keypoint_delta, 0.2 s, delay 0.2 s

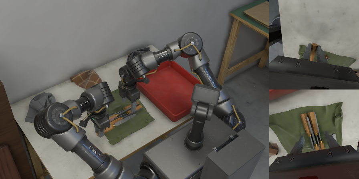R 9 1150 1098, -1 100 0, 58 0 -82, 68. L -117 1150 925, 0 100 1, -59 -1 80, 20. Base. Camera 1212, 2 69 72, 100 -3 0

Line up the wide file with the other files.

R533487523498501504503501497 L497499539506500493496500505 B500500500
